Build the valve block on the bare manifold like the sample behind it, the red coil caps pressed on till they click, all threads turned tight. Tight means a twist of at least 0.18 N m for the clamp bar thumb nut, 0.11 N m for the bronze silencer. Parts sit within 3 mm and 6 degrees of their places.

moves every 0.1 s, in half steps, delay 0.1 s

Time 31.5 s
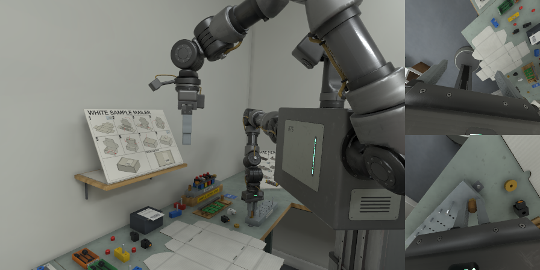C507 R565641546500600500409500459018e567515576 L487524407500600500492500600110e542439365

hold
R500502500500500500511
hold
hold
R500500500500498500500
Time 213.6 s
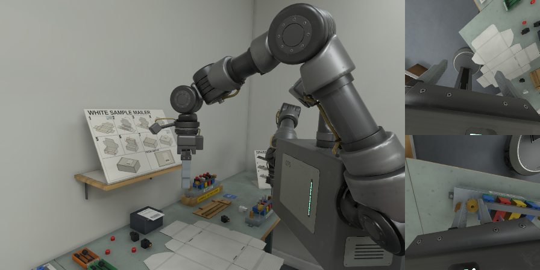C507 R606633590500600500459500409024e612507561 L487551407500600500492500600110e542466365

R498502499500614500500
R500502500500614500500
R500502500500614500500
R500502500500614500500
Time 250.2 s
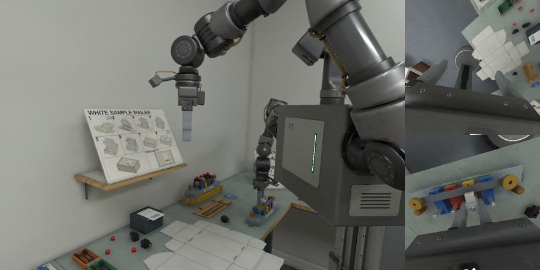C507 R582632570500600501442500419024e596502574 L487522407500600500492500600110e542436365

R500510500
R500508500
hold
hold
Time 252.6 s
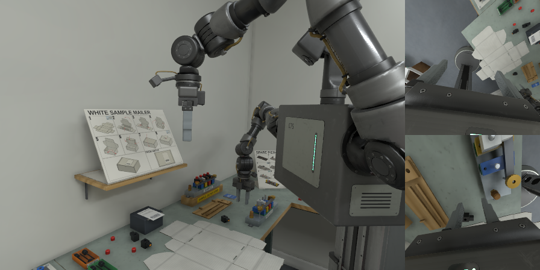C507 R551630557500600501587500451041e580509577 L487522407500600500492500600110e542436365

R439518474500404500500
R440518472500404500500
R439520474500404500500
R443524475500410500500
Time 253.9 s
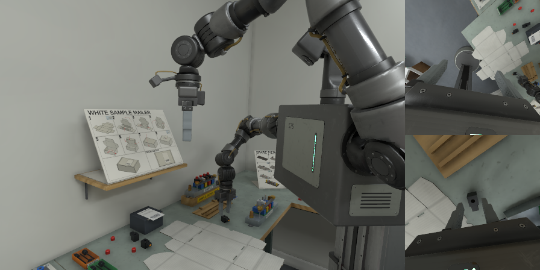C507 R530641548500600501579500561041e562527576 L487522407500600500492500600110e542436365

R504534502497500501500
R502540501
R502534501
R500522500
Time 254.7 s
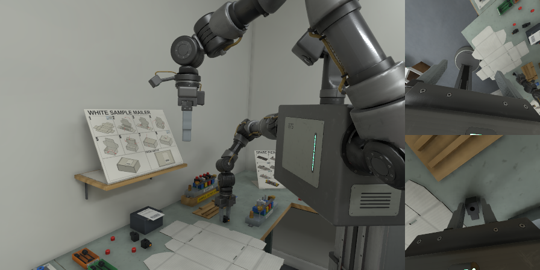C507 R530649548500600499580501560025e560531575 L487522407500600500492500600110e542436365

hold
hold
R500494500
R502476501
R506452502500498500500
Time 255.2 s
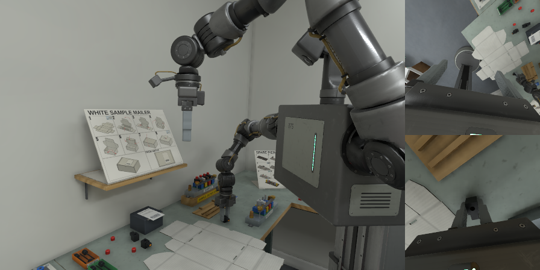C507 R530648548500600499580501560024e561530575 L487522407500600500492500600110e542436365

R518426510500496500500
R536410518500494500500
R559416530500492500500e577418509
R580430541500488500500e584416502
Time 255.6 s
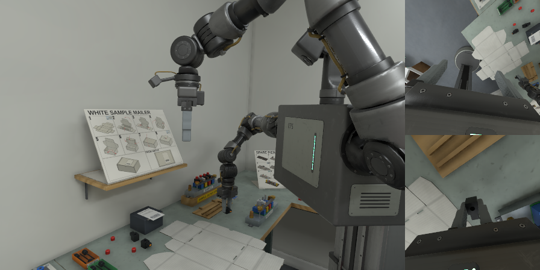C507 R535633551499600500578501563024e572516577 L487522407500600500492500600110e542436365

R594450549500486500500e587420494
R601466553498486499500
R602478555500484500500
R602482555500484500500
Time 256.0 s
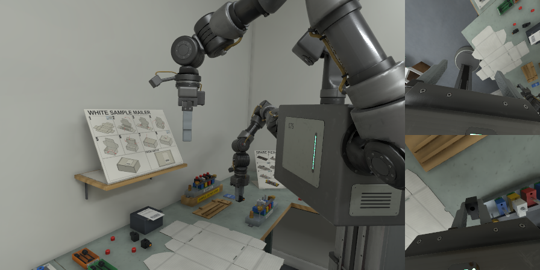C507 R555623561500600499571501570024e589500575 L487522407500600500492500600110e542436365

R604486556500484500500
R605488554500484500500e550460480
R596492550500486500500e547474483
R583498545501488498500
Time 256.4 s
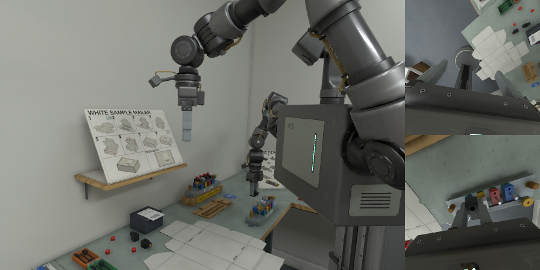C507 R577621572500600499562501578024e599491571 L487522407500600500492500600110e542436365

R558510532501492498500
R531518518502494501500
R510514507
hold
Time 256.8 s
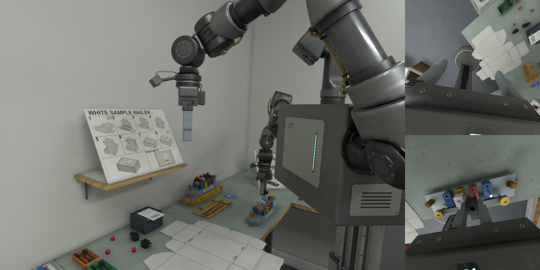C507 R588623578499600500558501582024e601492571 L487522407500600500492500600110e542436365

R501500498
hold
hold
R500500500
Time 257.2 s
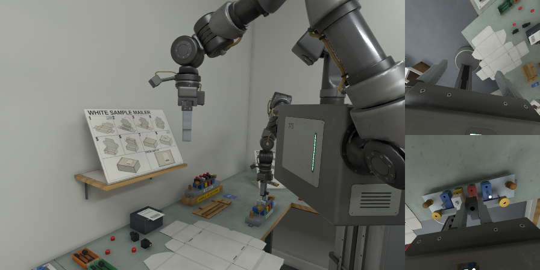C507 R588623578499600500558500582024e601492571 L487522407500600500492500600110e542436365

R502502501498500499500
R502504501
R502506501
R500510500
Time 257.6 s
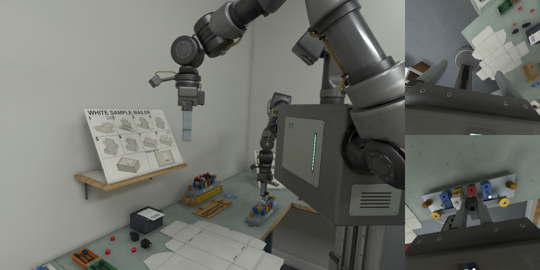C507 R588624578500600499558501582024e600493571 L487522407500600500492500600110e542436365

R500510500
R498510499
R501510498
R500510500
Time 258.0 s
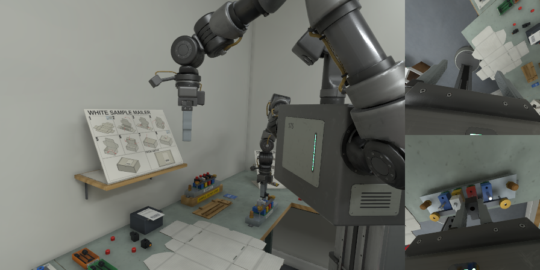C507 R588626578500600499558501582024e599495572 L487522407500600500492500600110e542436365

R500510500
R501510498501500498500
R501510498
R501510498
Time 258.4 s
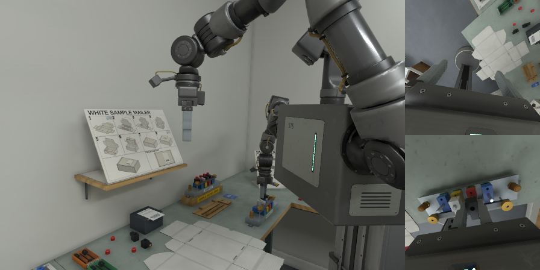C507 R588629578500600499558500582024e598497573 L487522407500600500492500600110e542436365

R500510500
R500510500
R500510500
R501510498
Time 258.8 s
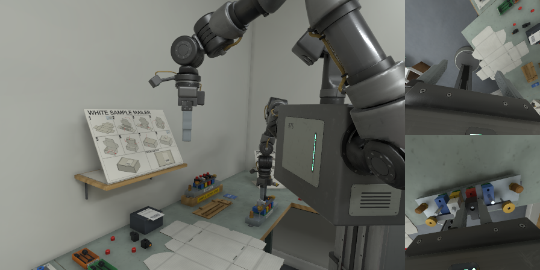C507 R588631578501600499558500582024e597500573 L487522407500600500492500600110e542436365

R501510498
R500510500
R500510500
R500508500
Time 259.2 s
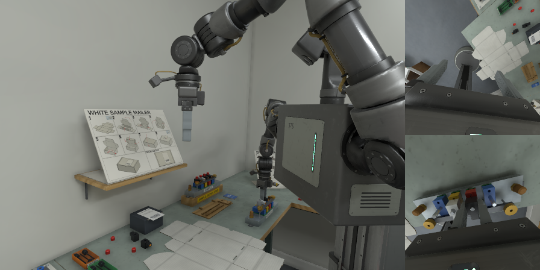C507 R588633578501600499558500582024e595502574 L487522407500600500492500600110e542436365

hold
hold
R501500498500500500510
R501500498500500500506
hold
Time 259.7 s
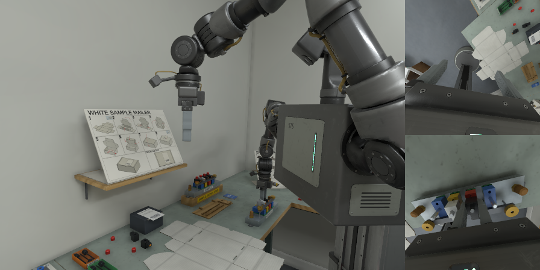C507 R588634578500600499558500582028e595502574 L487522407500600500492500600110e542436365

hold
hold
hold
R500496500
R500478500
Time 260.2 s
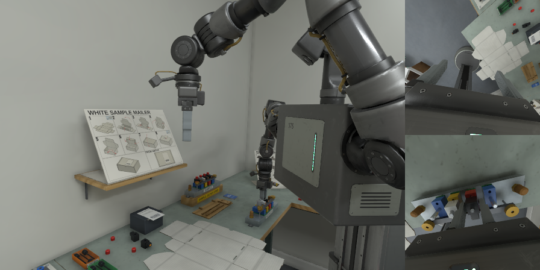C507 R588634578500600499558500582030e595502574 L487522407500600500492500600110e542436365

R500458500e530466487
R497444497e529452482
R487444490501500503511e523452482
R462462473503500503500e508470491
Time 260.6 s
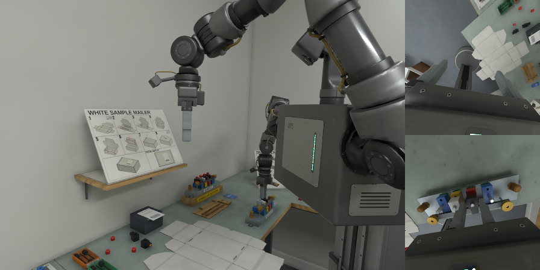C507 R587625578500600500558500582030e600493571 L487522407500600500492500600110e542436365

R432484455504500506500
R410502441503500508500
R398510434505500509500
R391512429507500509500
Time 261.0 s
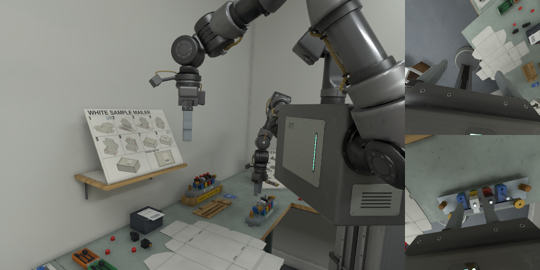C507 R573623568496600502558501582041e596495573 L487522407500600500492500600110e542436365

R394512428507500509500
R396512429507500509500
R393512430507500509500
R391512429507500509500
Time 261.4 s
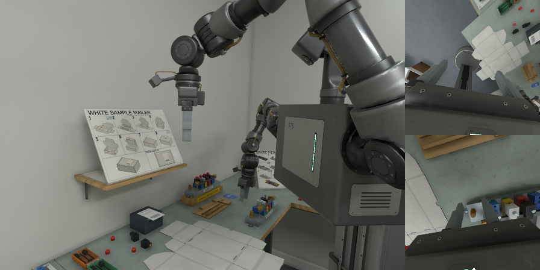C507 R550625554489599508558500582041e582507577 L487522407500600500492500600110e542436365

R391512429505500509500
R394512428505500509500
R393510430507500509500
R394510428507500509500
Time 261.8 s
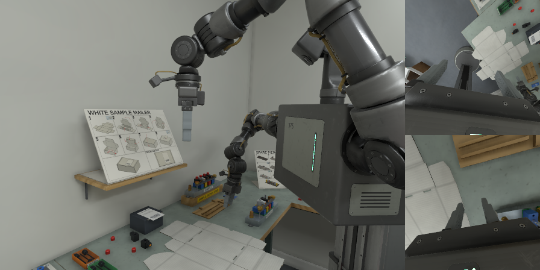C507 R527628539483598512558501582041e562525576 L487522407500600500492500600110e542436365

R393510430507500509500e376578455
R394512428507500509500
R393510430509500510500
R396512429507502509500e375536422
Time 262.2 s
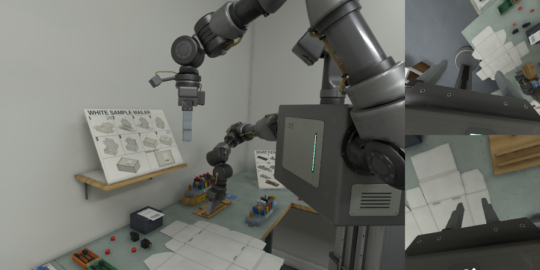C507 R505630524476596516557501582041e536540565 L487522407500600500492500600110e542436365

R394512428507502509500e372508414
R395510431507500509500e380490409
R395510431507500509500e394488404
R395508431507500509500e411498403
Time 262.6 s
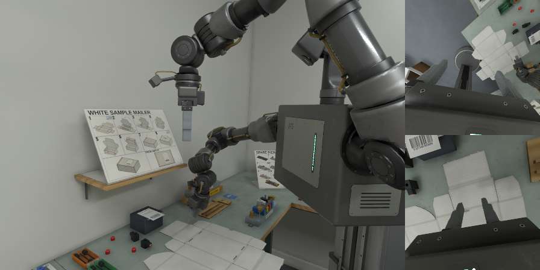C507 R482633510470593521558501582041e511540546 L487522407500600500492500600110e542436365

R396508429507500509500
R398510429507500509500
R397512431507500509500
R402514434507500509500
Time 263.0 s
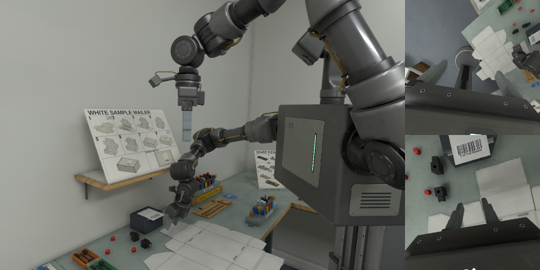C507 R460635495464590526558500581041e497543527 L487522407500600500492500600110e542436365

R414518441505500509500
R443524460504498506500
R470526478
R490518493
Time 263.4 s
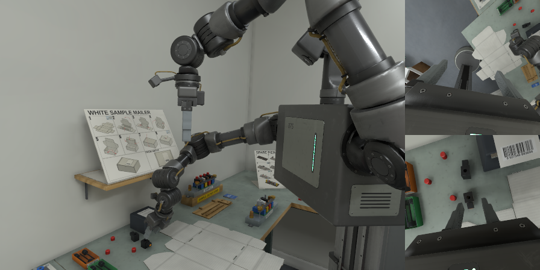C507 R444639484459587529558500582041e492547513 L487522407500600500492500600110e542436365

R497508501
hold
hold
hold
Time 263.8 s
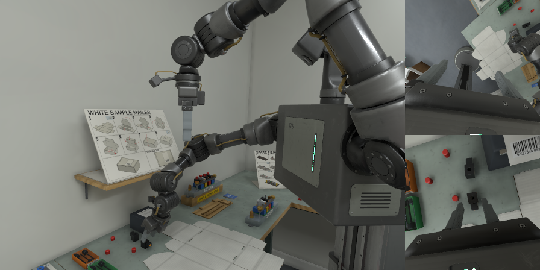C507 R443640484459587529558500582041e492547513 L487522407500600500492500600110e542436365

R498508504
R494518508
R488528512
R484532511
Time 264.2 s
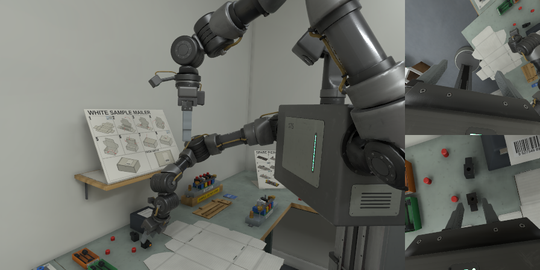C507 R442643485459587529558500582041e493549512 L487522407500600500492500600110e542436365

R488528508
R491520505
R495508502
R499502502499500502477
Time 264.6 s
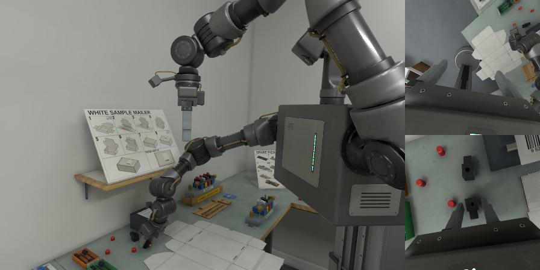C507 R440648487459587529558500582041e493552511 L487522407500600500492500600110e542436365

R500500500
hold
hold
R502496501
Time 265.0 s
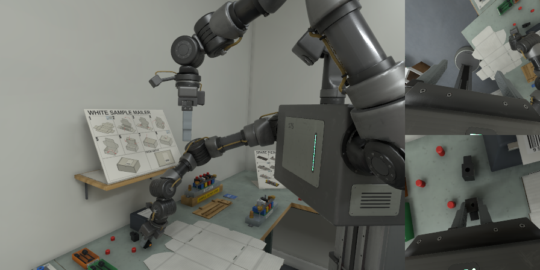C507 R440648487459587529558501582024e494552512 L487522407500600500492500600110e542436365

R506484501
R513472506e496478514
R529468530
R549474558
